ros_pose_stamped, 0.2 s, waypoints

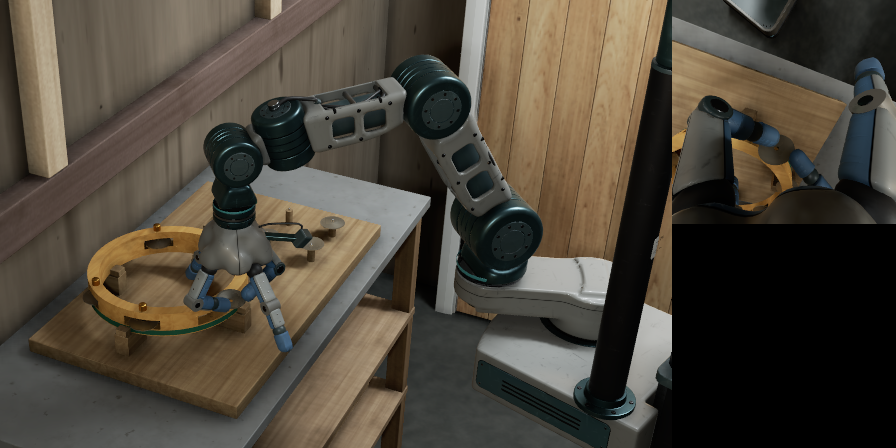R 405 453 955, 0 -1 -100, 15 99 -1, 23, tips 0 -20 129, 114 0 146, 0 22 129, -114 0 146. Camera -557 1405 1928, 54 -66 -52, -76 -65 4
pose: {position: {x: 0.4055, y: 0.4530, z: 0.9550}, orientation: {x: -0.076, y: -0.997, z: 0.006, w: 0.001}}
gripper: {position: 0.0228}
thumb: {thumb_x: 0.0000, thumb_y: -0.0200, thumb_z: 0.1289}
index: {index_x: 0.1139, index_y: 0.0000, index_z: 0.1463}
middle: {middle_x: 0.0000, middle_y: 0.0218, middle_z: 0.1291}
ring: {ring_x: -0.1141, ring_y: 0.0000, ring_z: 0.1459}

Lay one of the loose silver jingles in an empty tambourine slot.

pose: {position: {x: 0.4024, y: 0.4625, z: 0.9152}, orientation: {x: -0.076, y: -0.997, z: 0.001, w: 0.003}}
gripper: {position: 0.0076}
thumb: {thumb_x: 0.0000, thumb_y: -0.0168, thumb_z: 0.1267}
index: {index_x: 0.1138, index_y: 0.0000, index_z: 0.1464}
middle: {middle_x: 0.0000, middle_y: 0.0178, middle_z: 0.1265}
ring: {ring_x: -0.1151, ring_y: 0.0000, ring_z: 0.1453}
